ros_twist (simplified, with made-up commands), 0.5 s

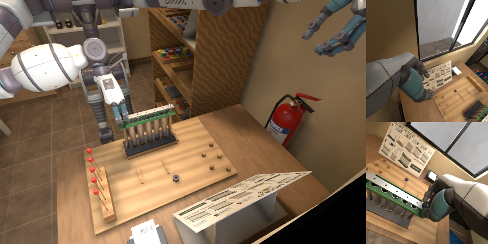R 511 12 247, 1 0 -100, 100 0 1, 20, tips 21 36 153, 34 76 154, 8 78 154. L 809 542 597, -26 -47 -85, -96 21 18, 42, tips 22 -27 153, 30 -89 155, 6 -89 154. Base. Camera 1145 -17 807, -63 32 -71, 41 91 4

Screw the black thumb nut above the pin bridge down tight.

right_twist: {linear: {x: 0.000, y: 0.000, z: -0.001}, angular: {x: -0.01, y: 0.00, z: 1.05}}
right_gripper: {position: 0.028}
right_thumb: {thumb_x: -0.001, thumb_y: -0.016, thumb_z: 0.001}
right_index: {index_x: 0.000, index_y: 0.012, index_z: 0.001}
right_middle: {middle_x: 0.000, middle_y: 0.012, middle_z: 0.002}
left_twist: {linear: {x: 0.000, y: 0.000, z: 0.000}, angular: {x: 0.00, y: 0.00, z: 0.00}}
left_gripper: {position: 0.042}
left_thumb: {thumb_x: 0.000, thumb_y: 0.000, thumb_z: 0.000}
left_index: {index_x: 0.000, index_y: 0.000, index_z: 0.000}
left_middle: {middle_x: 0.000, middle_y: 0.000, middle_z: 0.000}
cmd_vel: {linear: {x: 0.000, y: 0.000}, angular: {z: 0.000}}
